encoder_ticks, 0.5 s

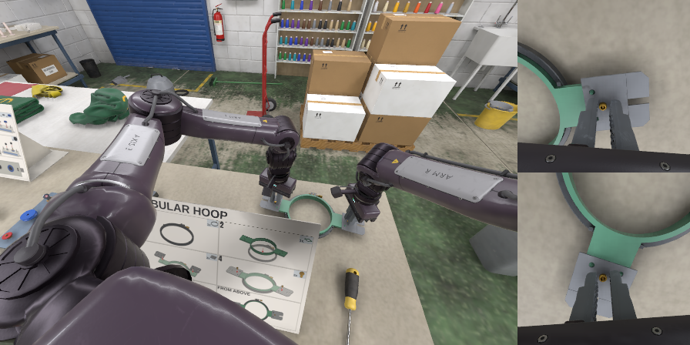R joints 101 -6 -135 59 -53 32 -148, 578 -4 42, -1 0 -100, 76 64 0, 13. L joints 91 44 -108 90 -73 0 141, 507 238 41, 0 1 -100, -7 100 1, 13. Torso joints 782. Base. Head 34 46. Camera 124 47 624, 57 39 -72, 56 -83 0
3193,1976,512,2720,1449,2408,362,13,3083,2546,824,3077,1214,2051,3648,13,782,0,0,2048,2438,2570

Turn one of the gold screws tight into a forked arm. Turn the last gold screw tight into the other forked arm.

3187,1977,511,2724,1456,2392,367,0,3076,2546,824,3074,1224,2048,3646,0,782,0,0,2048,2438,2570
